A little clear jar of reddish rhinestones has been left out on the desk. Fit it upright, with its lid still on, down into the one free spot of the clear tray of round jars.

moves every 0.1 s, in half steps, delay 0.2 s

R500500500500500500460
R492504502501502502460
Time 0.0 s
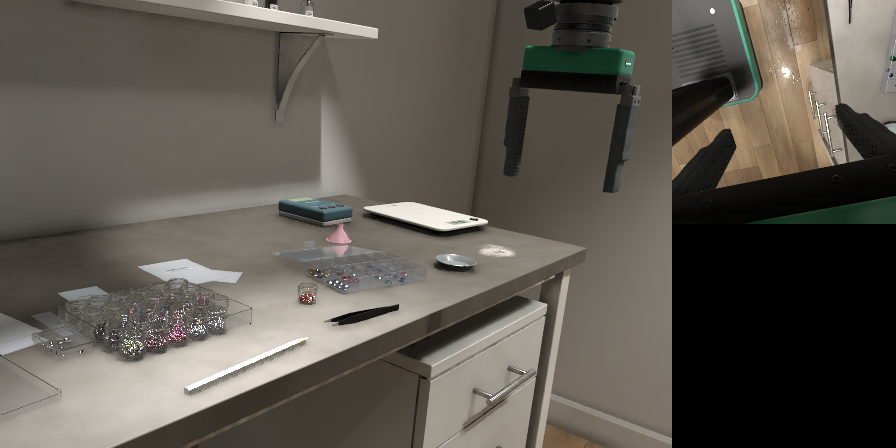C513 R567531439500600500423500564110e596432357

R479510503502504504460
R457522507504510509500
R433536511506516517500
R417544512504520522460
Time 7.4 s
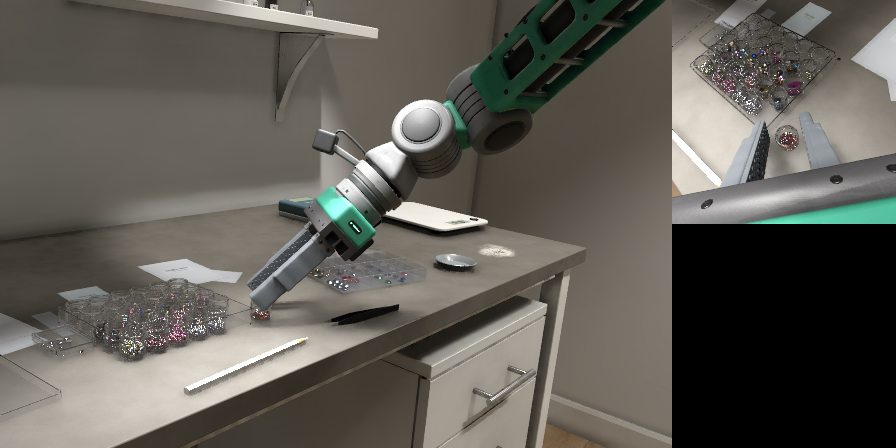C513 R479570428431571486479500598035e572463389

hold
hold
hold
hold
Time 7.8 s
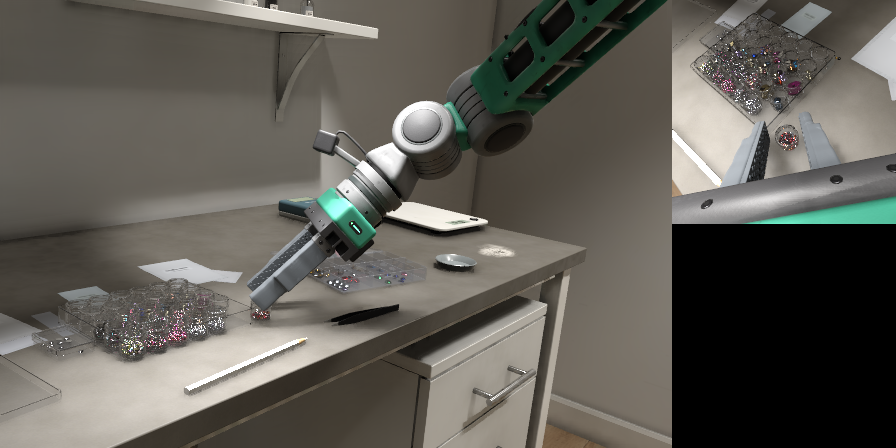C513 R479570428431571485479501598031e572463390

hold
hold
hold
hold
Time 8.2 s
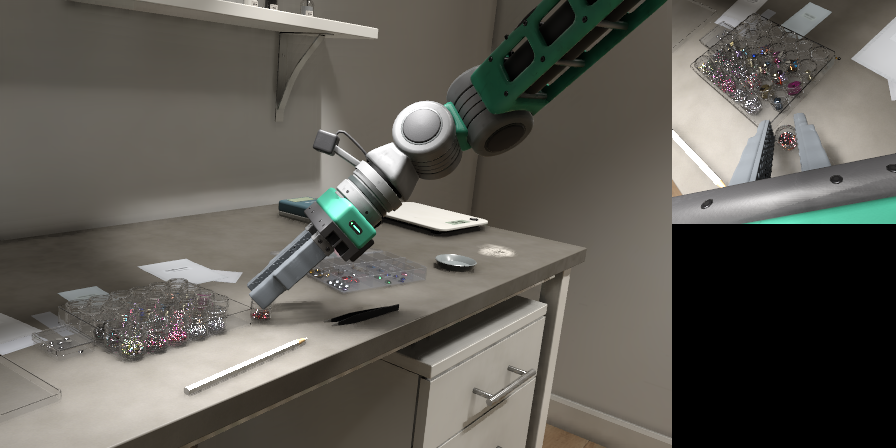C513 R479570428431571485479500598024e572463390

R500492500
R500484500500502500500
R500472500502506499500
R497466497500508500500
R489468490500508500500
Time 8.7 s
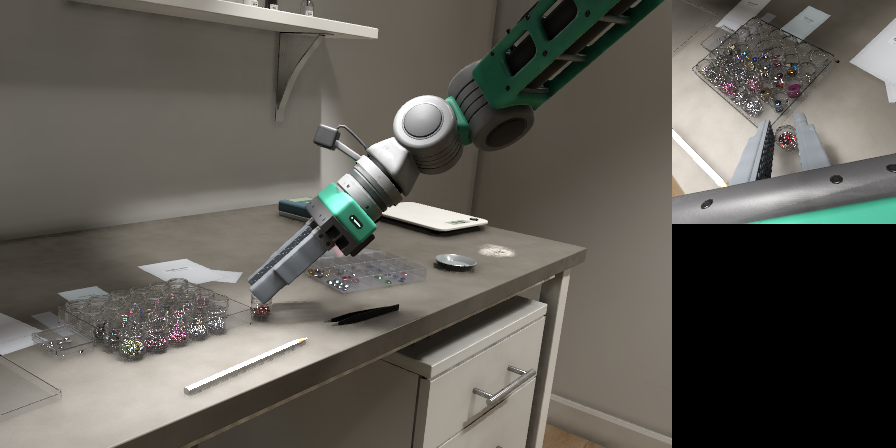C513 R479568429431571486481500598024e572462389

R479476483500508500500
R473488475500510500500
R473498475500510500500
R477502480
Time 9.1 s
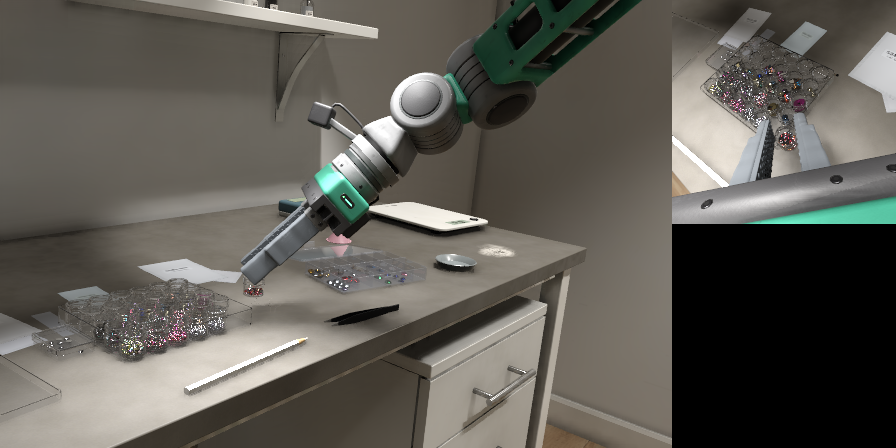C513 R476561426430571491487500599024e573457384

R484500485500504500500
R492500493
hold
R500500500
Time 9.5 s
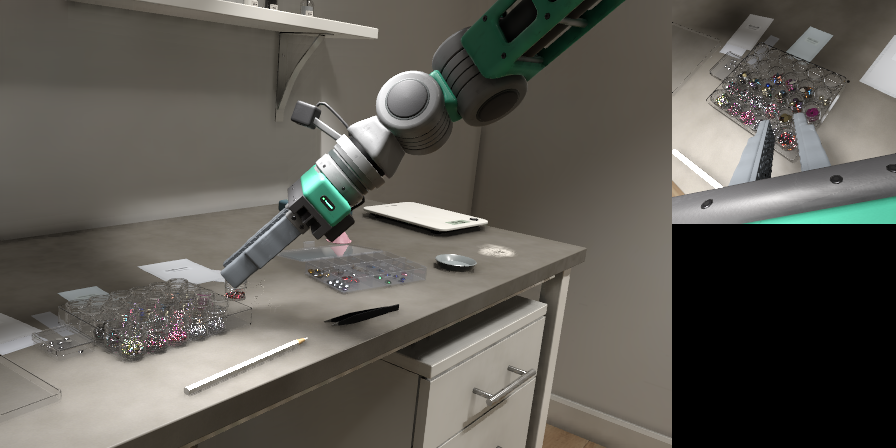C513 R472562422430571494491500600024e571455380

hold
hold
R500504500
R500506500
R500510500
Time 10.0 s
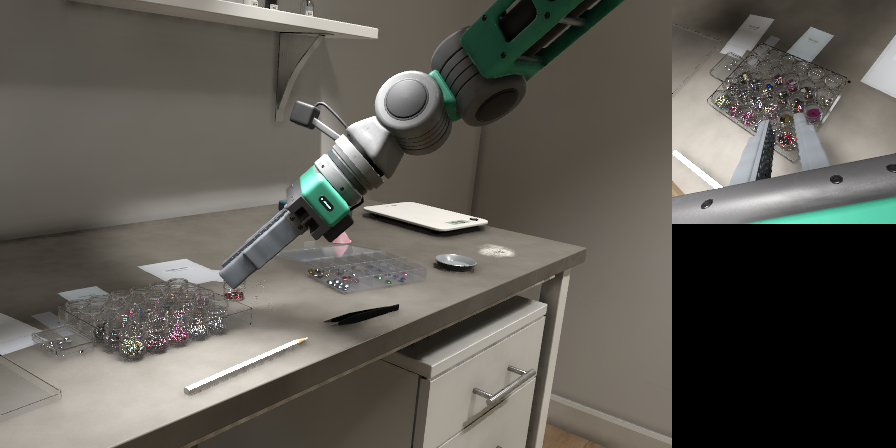C513 R472562422430571494492500600024e571455380

R500514500
R500518500
R500520500
R502518499
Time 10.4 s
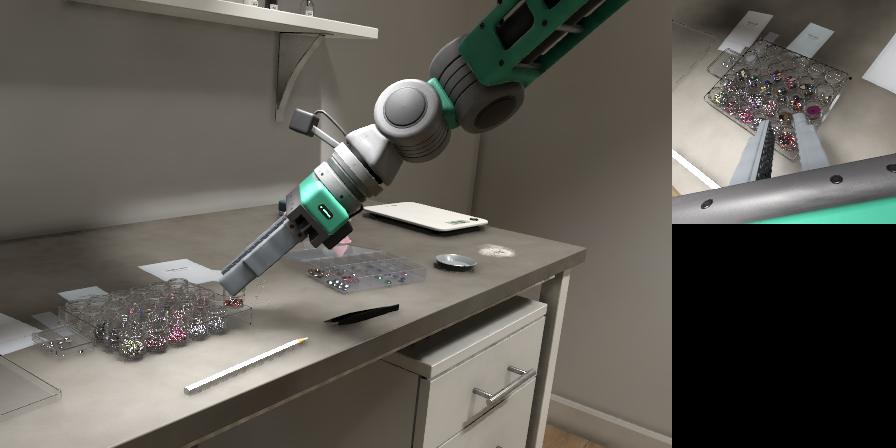C513 R472564422430571494492500600024e570456381

R502516499
R500512500
hold
R500502500
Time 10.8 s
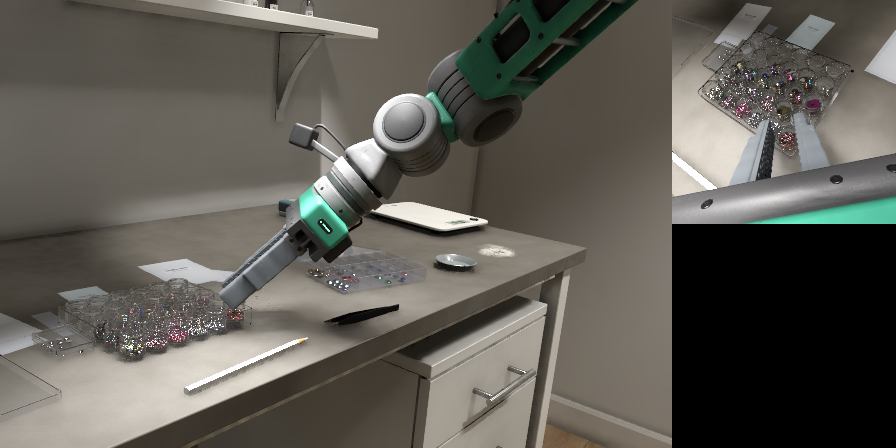C513 R472568422430571494491500600024e569458382

hold
hold
hold
hold
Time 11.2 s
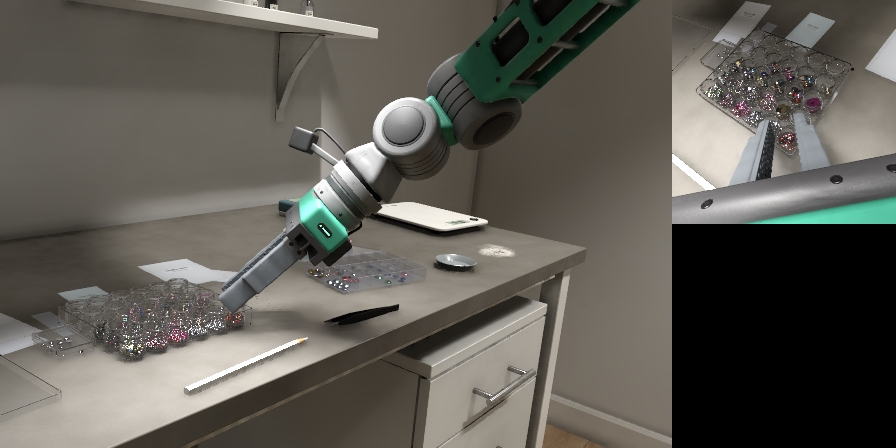C513 R472569422430571494492500600024e569459382

R500500500500500500510
R500500500500500500507
hold
hold
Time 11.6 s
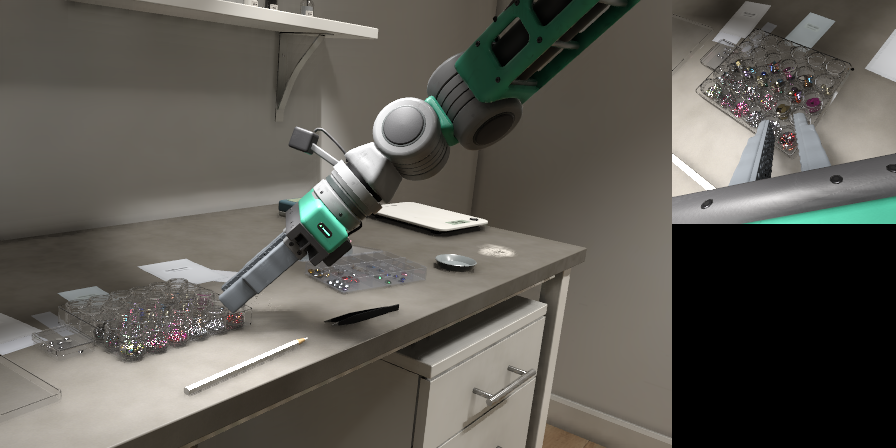C513 R472569422430571494492500600024e569459382

hold
R500492500
R500480500500500500519
R505462496
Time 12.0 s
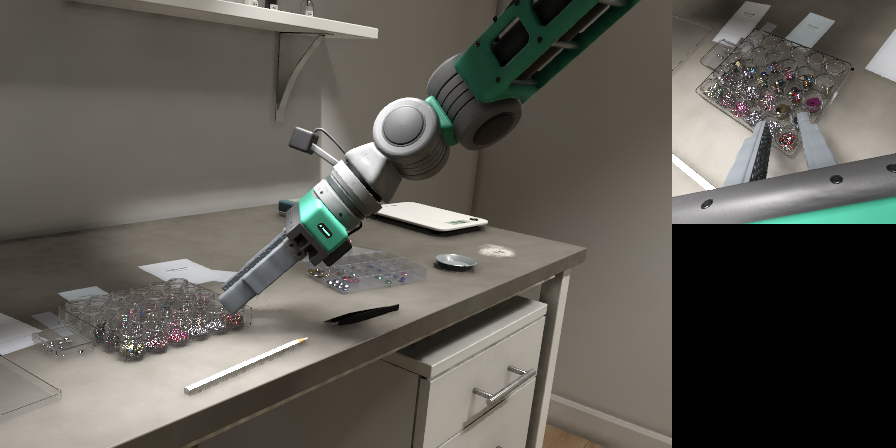C513 R472569422430571494492500600031e569459382

R513446490
R527444481
R543456469
R543472469500500500500
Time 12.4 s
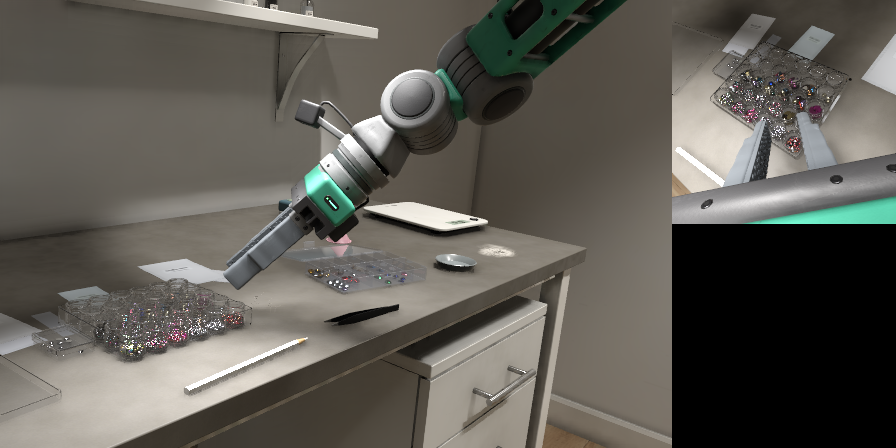C513 R474560420429571494492500600033e571454379

R533482476
R518492487
R506498495
hold
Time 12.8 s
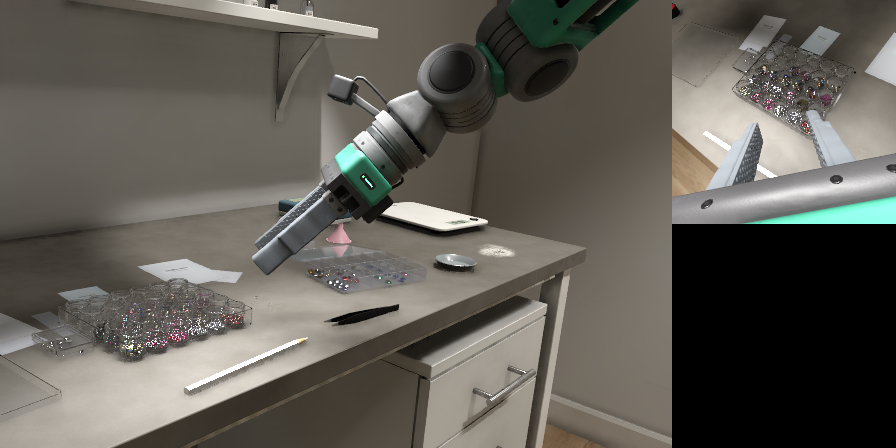C513 R482554415429570495492500600050e578446373

hold
hold
hold
hold
hold
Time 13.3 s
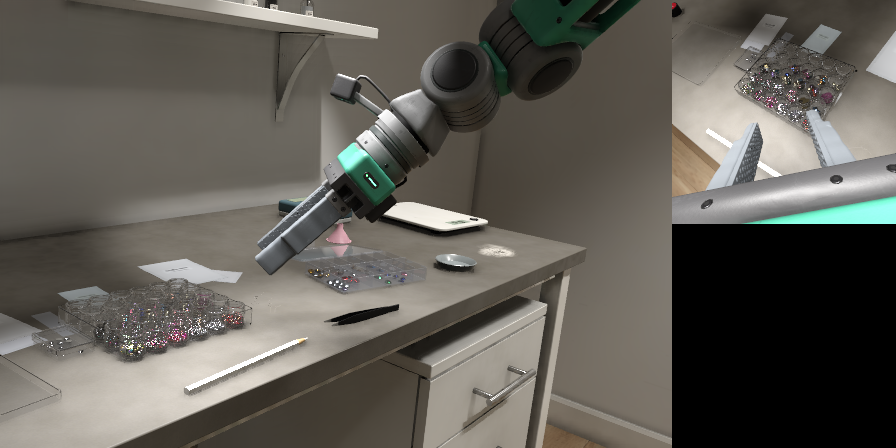C513 R483554415429571494492500600050e579446372

hold
hold
hold
hold
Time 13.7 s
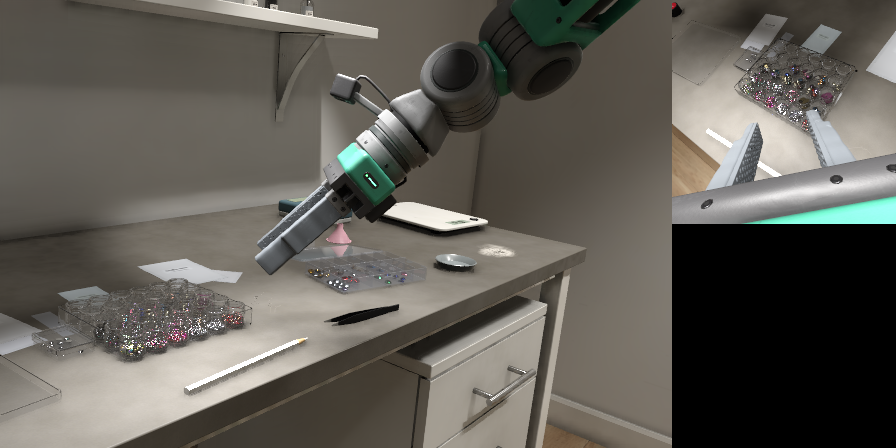C513 R483554415429571494492500600050e579446372

hold
hold
hold
hold
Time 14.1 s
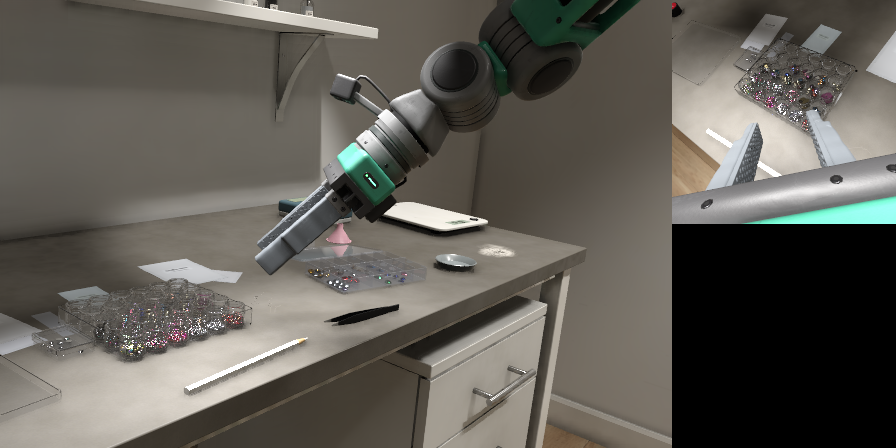C513 R483554415429571494492500600050e579446372

hold
hold
hold
hold
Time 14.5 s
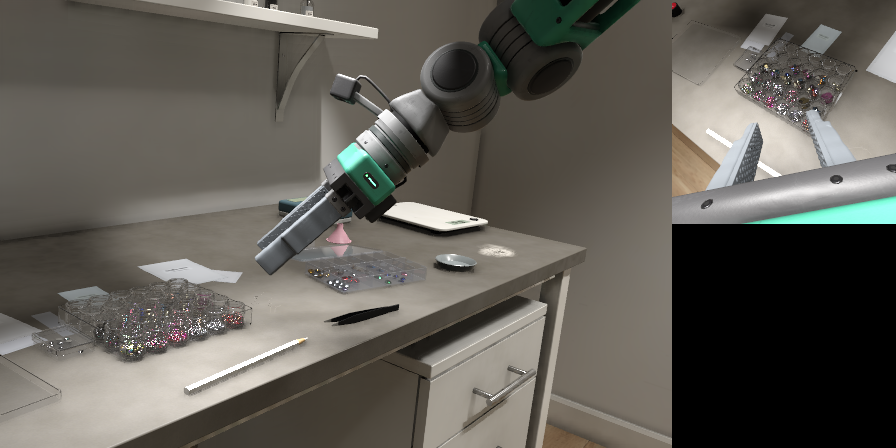C513 R483554415429571494492500600050e579446372

hold
hold
hold
hold
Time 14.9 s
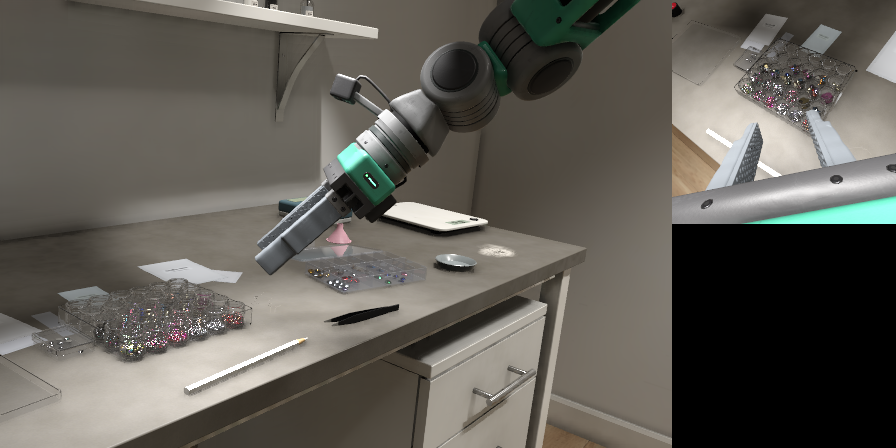C513 R483554415429571494492500600050e579446372

done
